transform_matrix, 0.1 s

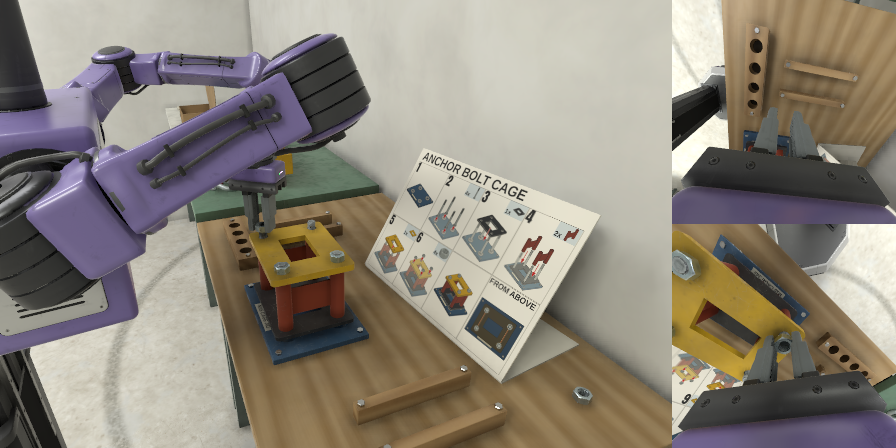R 366 70 176, 1 0 -100, -71 71 0, 23. L 459 306 212, 0 0 -100, 100 -9 0, 20. Base. Camera 145 -677 538, 41 80 -43, 89 -46 -1
right matrix: -0.709 -0.705 0.005 0.366 -0.705 0.709 -0.001 0.070 -0.003 -0.004 -1.000 0.176; gripper: 0.023
left matrix: 0.094 0.996 0.000 0.459 0.996 -0.094 -0.003 0.306 -0.003 0.000 -1.000 0.212; gripper: 0.020
base: 0.000 0.000 0.000

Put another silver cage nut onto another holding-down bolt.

right matrix: -0.709 -0.706 0.005 0.366 -0.706 0.709 -0.001 0.070 -0.003 -0.004 -1.000 0.169; gripper: 0.000
left matrix: 0.094 0.996 0.000 0.459 0.996 -0.094 -0.002 0.306 -0.002 0.000 -1.000 0.212
